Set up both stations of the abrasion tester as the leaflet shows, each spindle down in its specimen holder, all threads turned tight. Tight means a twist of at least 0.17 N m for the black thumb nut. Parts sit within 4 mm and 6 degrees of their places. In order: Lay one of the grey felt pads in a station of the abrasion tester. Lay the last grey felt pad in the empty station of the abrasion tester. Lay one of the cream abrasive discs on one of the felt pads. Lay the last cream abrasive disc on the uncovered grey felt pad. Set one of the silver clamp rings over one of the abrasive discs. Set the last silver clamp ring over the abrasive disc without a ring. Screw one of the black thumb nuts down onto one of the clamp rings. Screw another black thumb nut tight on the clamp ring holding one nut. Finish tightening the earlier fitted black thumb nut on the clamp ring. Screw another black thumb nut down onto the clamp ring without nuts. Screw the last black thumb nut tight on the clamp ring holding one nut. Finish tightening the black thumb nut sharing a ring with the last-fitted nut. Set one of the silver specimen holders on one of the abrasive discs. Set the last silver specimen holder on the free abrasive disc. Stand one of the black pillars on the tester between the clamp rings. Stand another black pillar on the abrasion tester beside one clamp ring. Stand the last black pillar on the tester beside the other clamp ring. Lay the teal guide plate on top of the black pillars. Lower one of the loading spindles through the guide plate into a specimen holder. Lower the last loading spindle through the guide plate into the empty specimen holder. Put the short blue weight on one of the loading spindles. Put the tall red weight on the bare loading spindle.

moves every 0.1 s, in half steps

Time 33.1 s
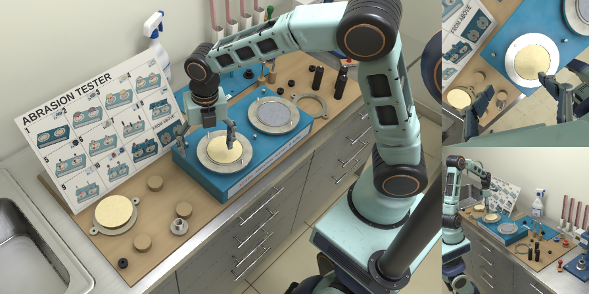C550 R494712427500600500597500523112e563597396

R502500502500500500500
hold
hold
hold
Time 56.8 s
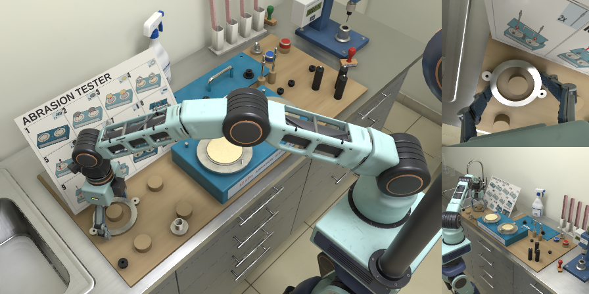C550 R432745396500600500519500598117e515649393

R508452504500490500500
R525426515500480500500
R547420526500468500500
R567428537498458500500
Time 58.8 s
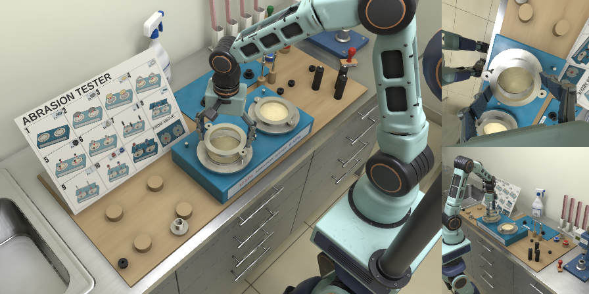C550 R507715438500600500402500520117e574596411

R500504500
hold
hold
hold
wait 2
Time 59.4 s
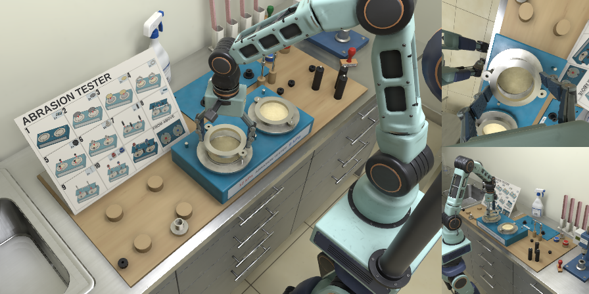C550 R507716438500600500402500520117e574596411

R498500496
R498504494
R498508494
R500510498
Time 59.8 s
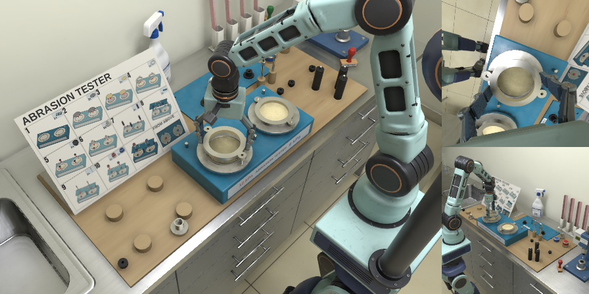C550 R506717437500600500402500520117e573597412

R502512500
R502512502
hold
hold
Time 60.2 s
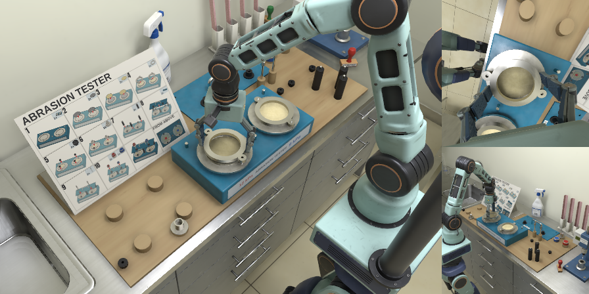C550 R506720437500600500402500520117e572597413

hold
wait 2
R500504500
R500510498
R500514498
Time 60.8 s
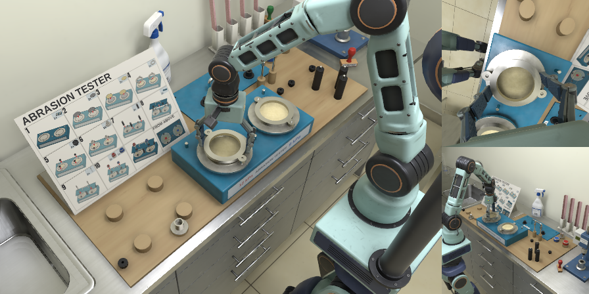C550 R506721437500600500402500520117e572598413

R500512500e492504500
R500506500e494502498
Re498500498
hold
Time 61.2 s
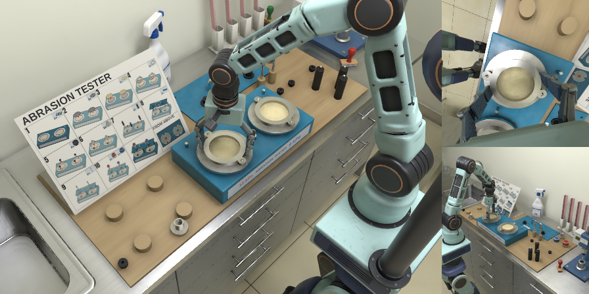C550 R506723437500600500402500520117e570598413

hold
R500502500500500500511
hold
hold
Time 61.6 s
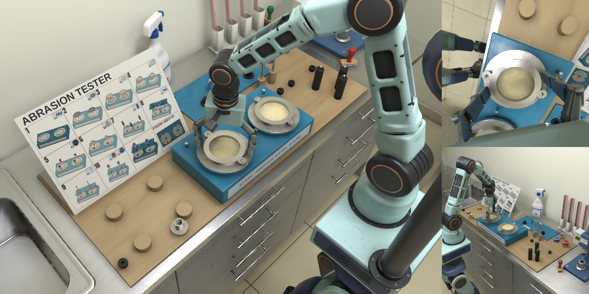C550 R506723437500600500402500520129e570598413

hold
hold
hold
R502476500
R506454508500500500490
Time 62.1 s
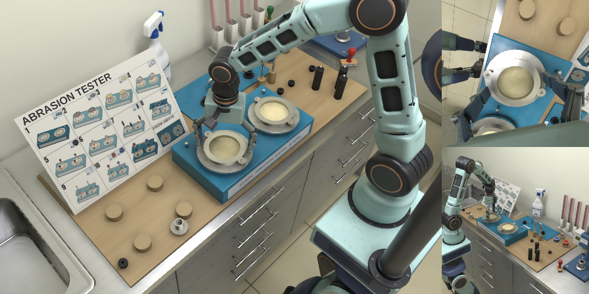C550 R507719437500600500402500520128e571597412

R523454535
R541468566498500500482
R555482584498502500500
R558490591500502500492
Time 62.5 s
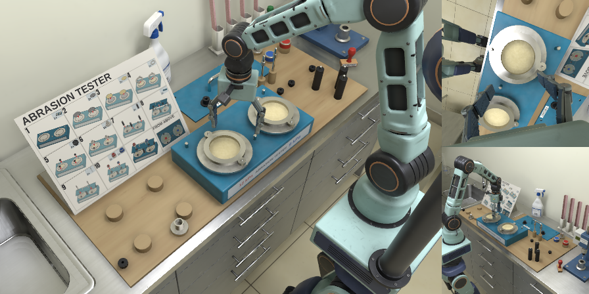C550 R516713452500600500402500521108e578595412

R558494589500502500500
R558494591500502500489
R560494591500504500500
R560494591502504500489
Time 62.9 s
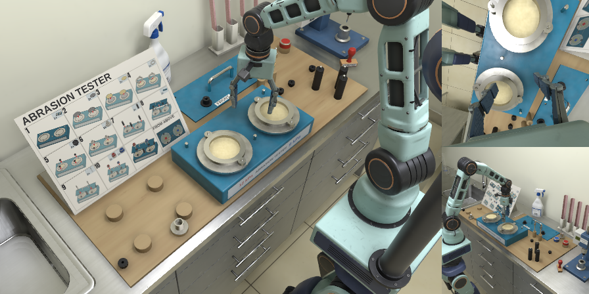C550 R529712471499600499403500523091e582596418

R558494591
R556496588500502498489
R558496591500504498500
R558496591502504500489
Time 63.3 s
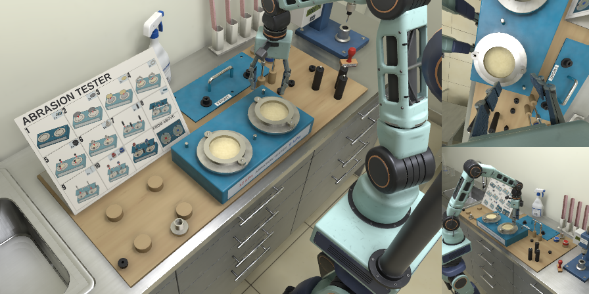C550 R542711491500600499403500525075e584599426

R558494589
R558494589500502500489
R556494590
R558496591502502500489
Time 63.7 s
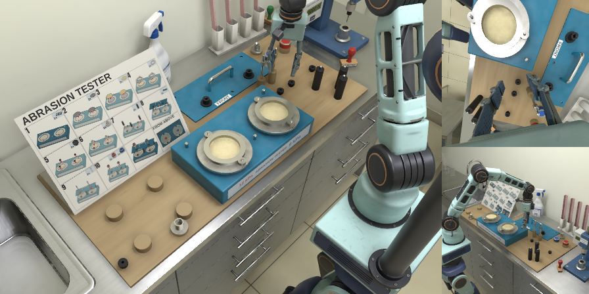C550 R554709511500600499403500526058e588605436

R560498591502504500500
R556506586502504500489
R547536572
R536566556502500498494
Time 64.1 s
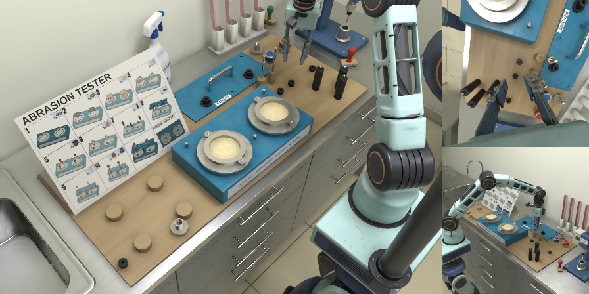C550 R566714528500600499404500528042e591613448

R519586531
R505586512502502500500
R500566500
R500542498
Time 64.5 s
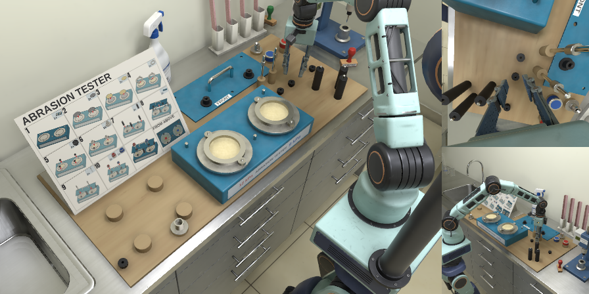C550 R568730531500600500404500529040e591621456

R498520498
hold
R500500500
hold
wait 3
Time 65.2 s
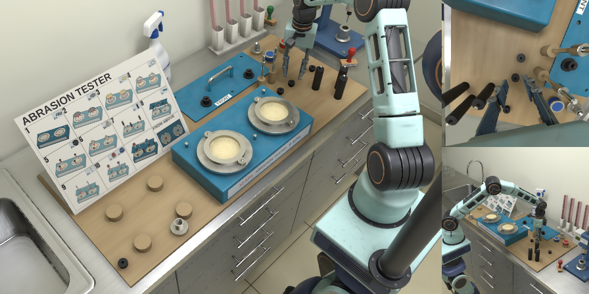C550 R568732531500600500404500529040e591622456

R500518500e492508506
R502534502
R500540502
R500534502
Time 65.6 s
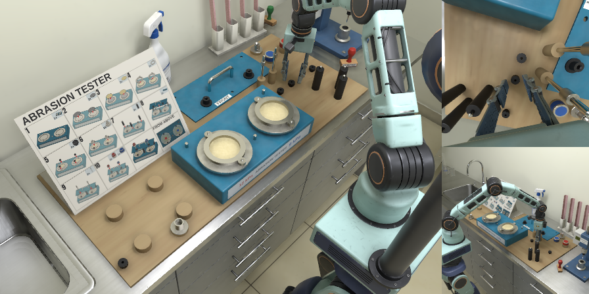C550 R568738531500600500404500528040e590624458

R500524500
R500518500
R500510500
hold
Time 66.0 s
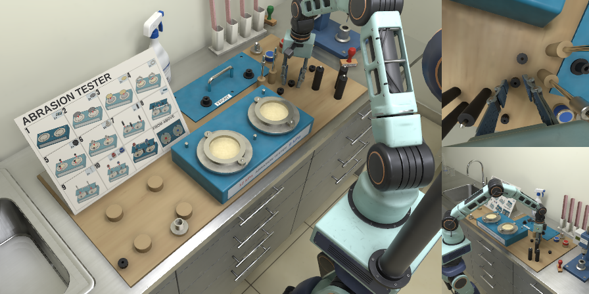C550 R568742531500600500404500529040e589626459

hold
R500498500500500500460
hold
R500500500
hold
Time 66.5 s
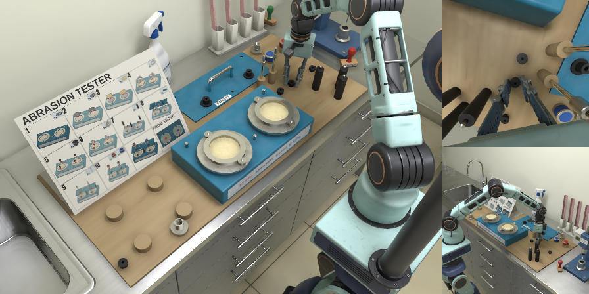C550 R568741531500600500404500529024e589626459

hold
hold
hold
hold
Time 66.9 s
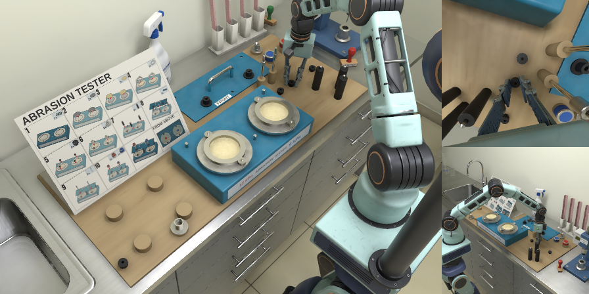C550 R568741531500600500404500529023e589626459

R500478498500498500500
R498452494500496500500
R495428478500490500500
R494418458500484500500
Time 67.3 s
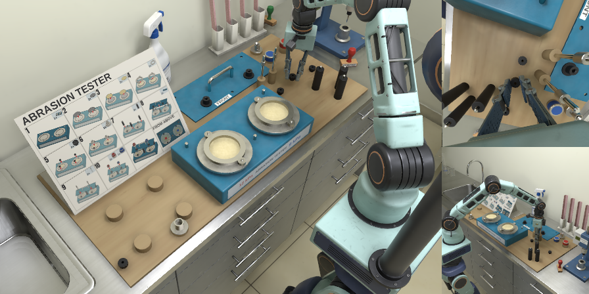C550 R567730528500600501403500523023e590621455

R491422436498478500500
R485436419498476500500
R484454407498474500500
R484466401498472500500
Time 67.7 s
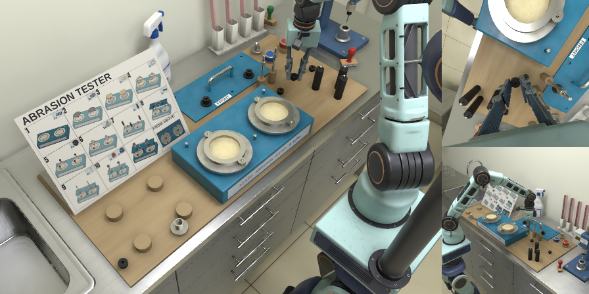C550 R564718510500600501400500505023e592607440

R484472399498472500500
R484476399498472500500
R482478397498472500500
R482478397498472500500
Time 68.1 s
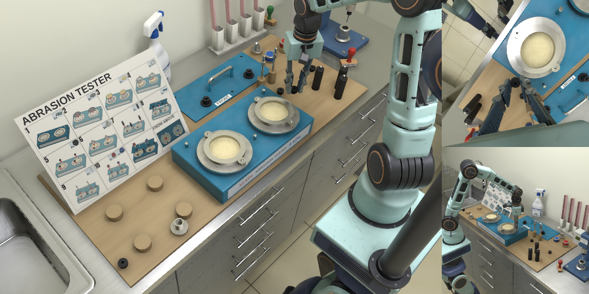C550 R560712488500600501401500483023e594597423

R482478397498474500500
R482480399496476500500
R482486405496480500500
R485496417498486500500
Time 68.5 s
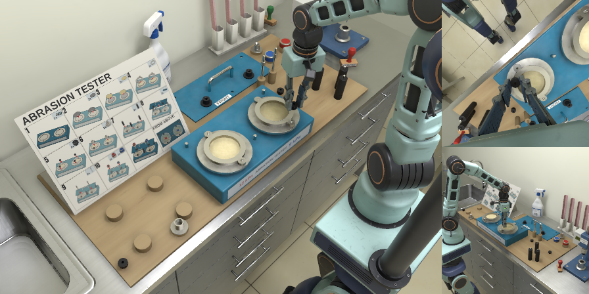C550 R557709466500600501405500467023e595591405

R490510446498492500500
R495522476498496500500
R498518496
hold
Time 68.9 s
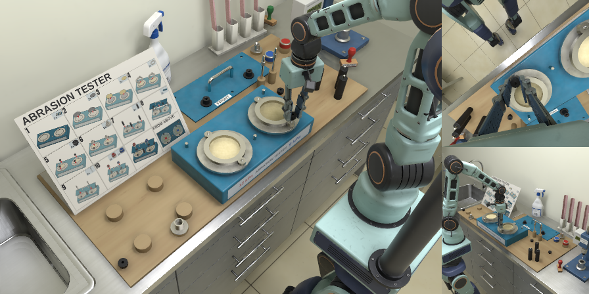C550 R556712461500600500406500465023e595590402

hold
R500500500
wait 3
R500502502
R502504504500498500500
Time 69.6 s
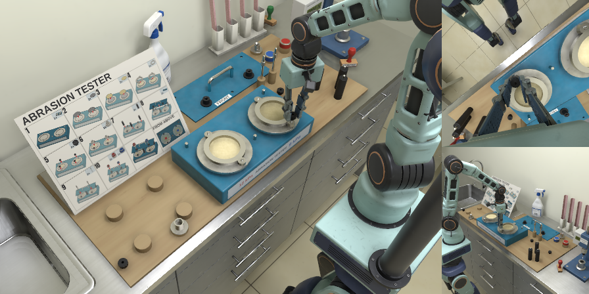C550 R556712461500600500406500465023e595590402

R502508504
R500512502
R500514500
R500512500
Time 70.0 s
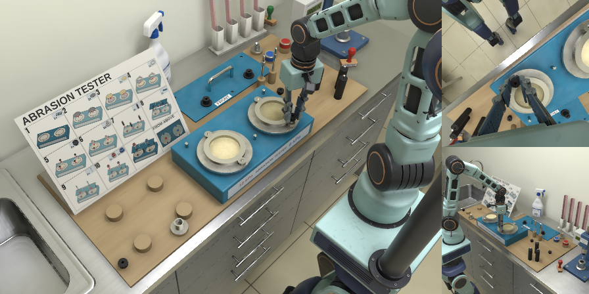C550 R556714462500600500407500464023e594591404

R500508500
R500504500
hold
hold
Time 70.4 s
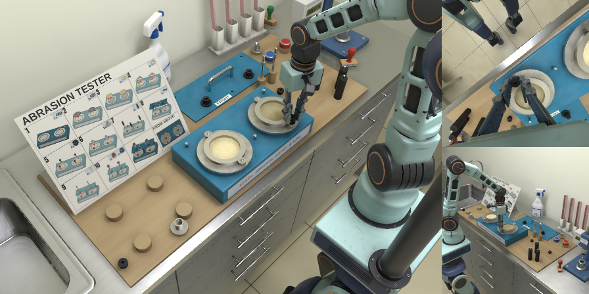C550 R556715462500600500407500464022e594591405

R500502500500550500500
R500504500500598500500
R500506500500618500500
R500506500500618498500
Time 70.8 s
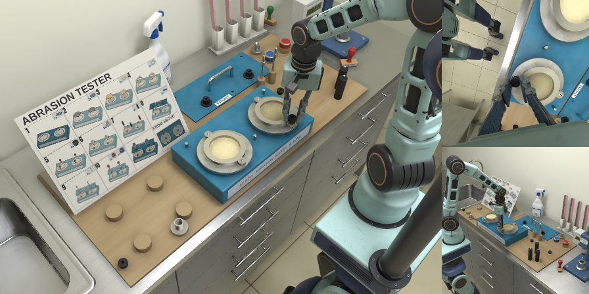C550 R556715462500600500405500531022e594591404

R500506500500618498500
R500506498500618498500
R500506498500620498500
R500506498500620498500
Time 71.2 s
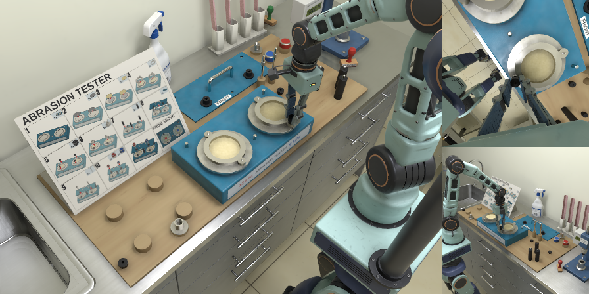C550 R556715462500600500463499593022e593591403

R500506498500618498500
R498506500498618498500
R498506500498618500500
R498506500500618500500
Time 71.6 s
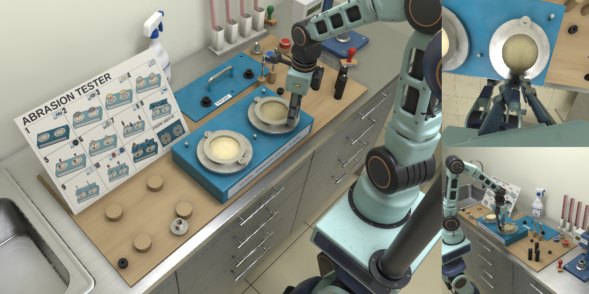C550 R556715461500600500547500588022e593591403

R498506500500620500500
R498506500500618500500
R498506500500618498500
R498508500500618498500
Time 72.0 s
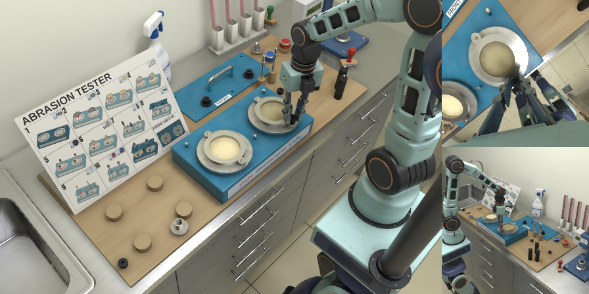C550 R556715461500600500598500520022e592591403

R498508500500618500500
R498508500500620500500
R498508500500620498500
R498508500500618498500
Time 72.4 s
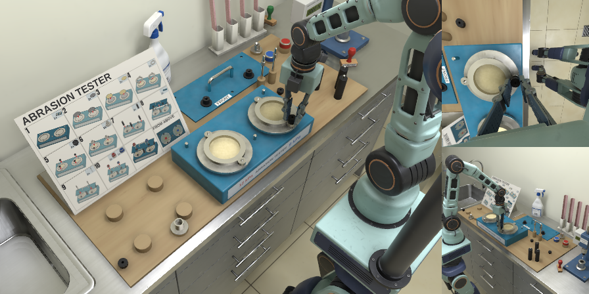C550 R556715461500600500577500437022e591591403

R500508500500618498500
R500508502500618498500
R500508500500618498500
R500508500500620498500
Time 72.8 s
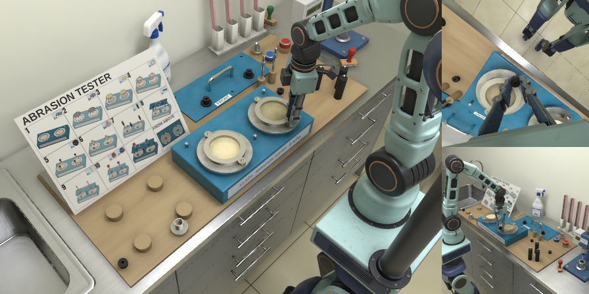C550 R556715462500600500501500400022e591591402

R500508500500618498500
R500508500500612498500
R500508500500576498500
R500508500500536500500
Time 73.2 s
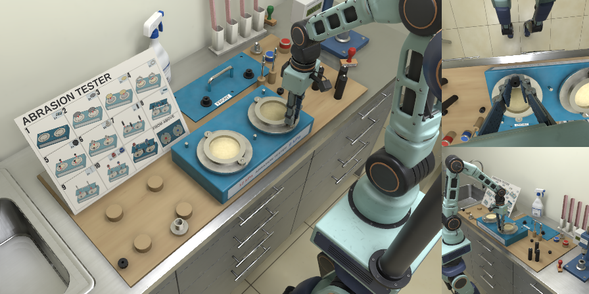C550 R556715462500600500439500421022e590591402

R500508500500518500500
R500508500500516500500
R500508500500514500500
R500508500500514500500
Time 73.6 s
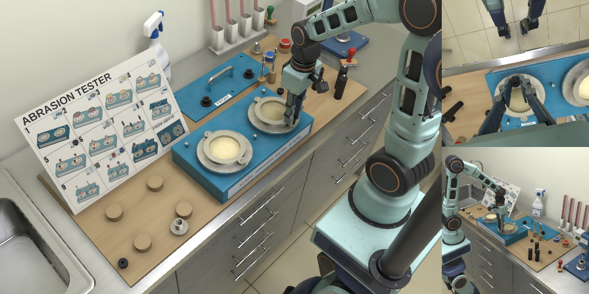C550 R556715462500600500431500428022e590591402

R500508500500514500500
R500508500500514498500
R500508500500514498500
R500508500500516500500
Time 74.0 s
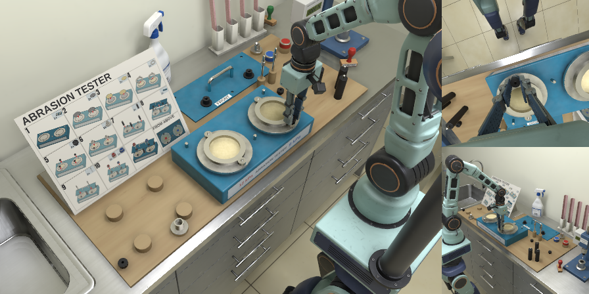C550 R556715462500600500423500436022e590591402

R500506500500516500500
R500508500500514500500e488500499
R500508500500514500500e476502495
R500508500500514498500e468504489
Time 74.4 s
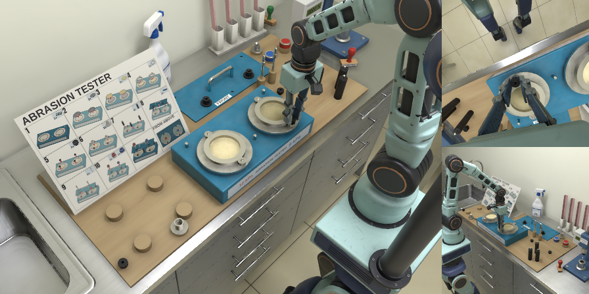C550 R556715462500600500417500444022e588591401

R500508500500514498500e467504487
R500508500500514498500e467504487
R500506500500512498500e472504489
hold
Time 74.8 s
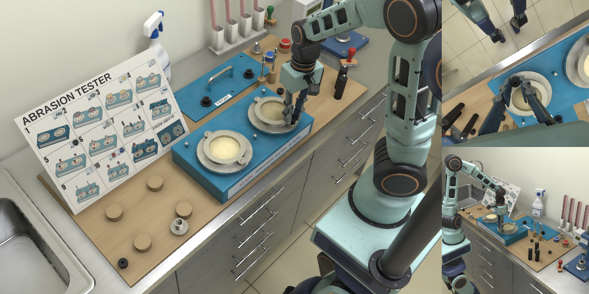C550 R556716462500600500412500452022e583591398

hold
hold
R500506500500450500511
R500506500500402500500
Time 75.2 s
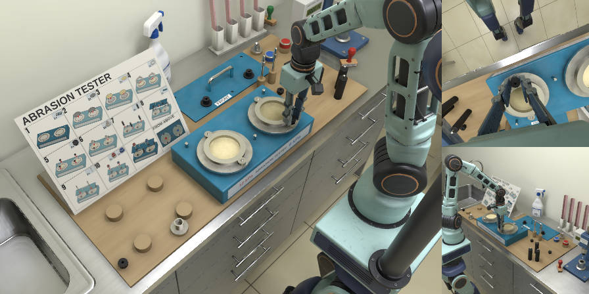C550 R556716462500600500426500432029e582591398

R500504500500384500500
R500500500500382500500
R500498500500382500500
R500500502498382500500
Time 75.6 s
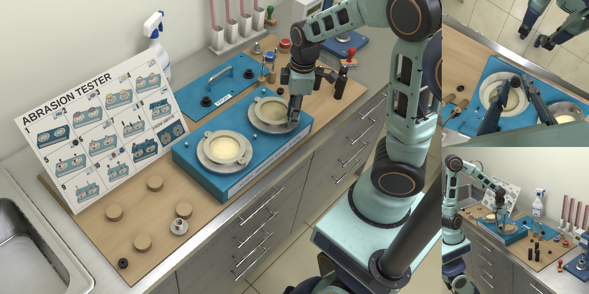C550 R556716462500600500506500400033e584591399

R500500500498382502500
R500500500498382502500
R502500500500382500500
R500500500500382500500
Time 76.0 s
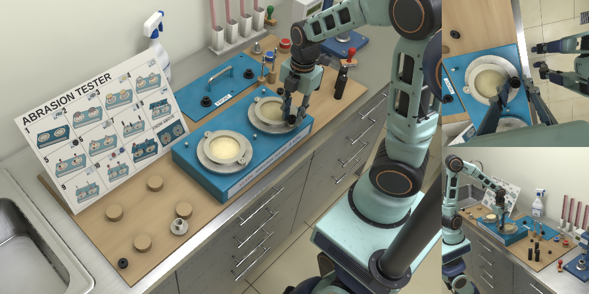C550 R556716462500600500581500441033e585591400

R500500500500382502500
R500500500500384502500
R500500500498384500500
R500498500498382500500
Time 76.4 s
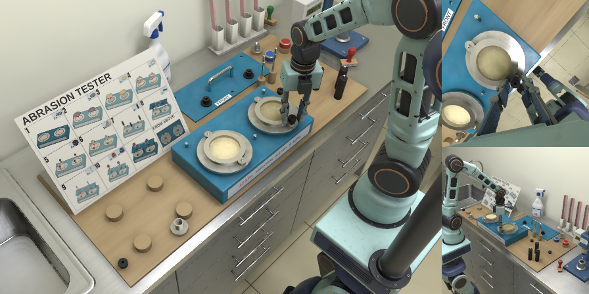C550 R556716462500600500597500524033e587591401

R500500500500382500500
R500500500500380502500
R500500500500382502500
R500500500500382500500
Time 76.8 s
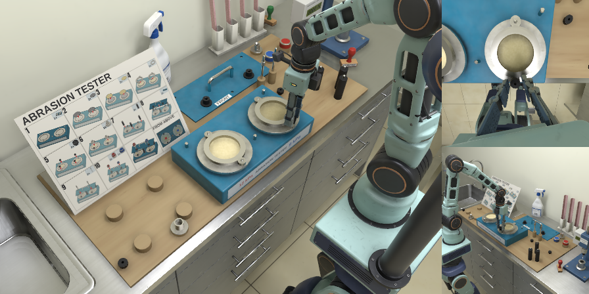C550 R556716462500600500542500591033e588591401

R500500500500384500500
R500500500498384500500
R500500500498382500500
R500500500500382500500
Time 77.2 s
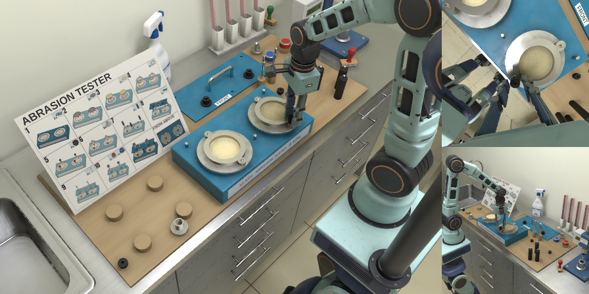C550 R556716462500600500457500590033e588591402

R500498500500382502500
R500498500500382502500
R500500500500382502500
R500502500500390500500
